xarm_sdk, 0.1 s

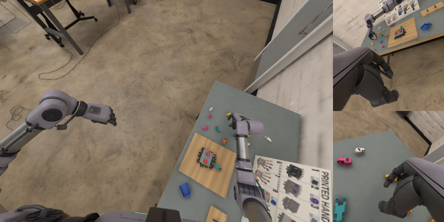R 509 -429 65, -7 1 -100, 99 -12 -7, 18, tips 15 23 124, 22 69 125, 5 43 74, -11 40 66, -27 38 59. L 350 310 299, 0 0 -100, -8 100 0, 19, tips 15 -23 124, 23 -70 125, 5 -43 74, -11 -40 66, -27 -38 59. Base. Camera 218 6 843, 39 4 -92, 11 -99 0
right.set_servo_cartesian([509.5, -429.2, 64.7, -176.2, -0.2, 83.1])
right.set_gripper_position(158)
right.move_thumb(15.2, 23.4, 123.9)
right.move_index(22.4, 69.0, 125.3)
right.move_middle(5.0, 43.5, 74.2)
right.move_ring(-11.3, 40.1, 65.6)
right.move_little(-27.1, 37.7, 59.4)
left.set_servo_cartesian([350.5, 310.2, 299.1, 179.9, -0.1, -175.2])
left.set_gripper_position(165)
left.move_thumb(15.2, -22.8, 124.2)
left.move_index(22.5, -69.8, 125.4)
left.move_middle(5.0, -43.0, 73.8)
left.move_ring(-11.3, -40.3, 66.0)
left.move_little(-27.1, -37.8, 59.2)
base.move(0.0, 0.0, 0.0)

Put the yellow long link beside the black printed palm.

right.set_servo_cartesian([558.4, -448.2, 63.6, -178.3, 0.0, 89.1])
right.set_gripper_position(164)
right.move_thumb(15.3, 23.3, 123.9)
right.move_index(22.7, 69.1, 125.3)
right.move_middle(5.0, 43.6, 73.6)
right.move_ring(-11.5, 40.2, 65.3)
right.move_little(-27.2, 37.4, 59.3)
left.set_servo_cartesian([350.5, 310.3, 299.1, 180.0, -0.2, -175.2])
left.set_gripper_position(167)
left.move_thumb(15.0, -22.1, 124.2)
left.move_index(22.3, -70.1, 125.4)
left.move_middle(5.0, -43.0, 73.9)
left.move_ring(-11.4, -40.3, 66.1)
left.move_little(-27.4, -38.0, 59.0)
